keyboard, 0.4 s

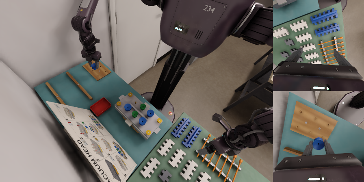R -234 643 623, 0 100 0, 96 0 -27, 37. L 384 558 99, 0 100 0, 92 0 39, 110. Base. Camera 740, 8 83 55, 100 -9 0

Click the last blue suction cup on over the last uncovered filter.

R> d67 r17 s64 q2 x10
